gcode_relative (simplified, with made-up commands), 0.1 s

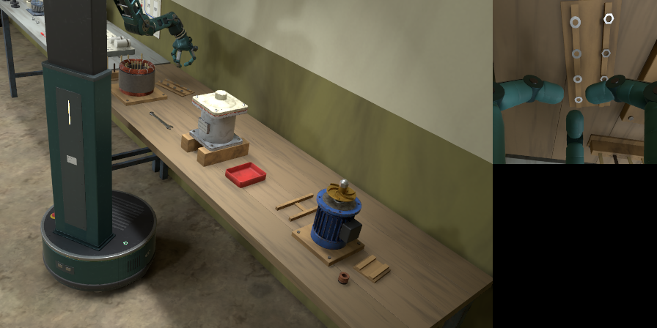R 578 -76 118, 0 0 -100, -65 76 0, 25, tips 0 -21 136, 18 10 137, -18 10 137. Base. Camera -1539 -1151 986, 82 25 -51, 37 -92 13

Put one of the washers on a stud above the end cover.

G91 G1 X0.0 Y0.0 Z-11.8 A0.0 B0.0 C0.0 S25.9
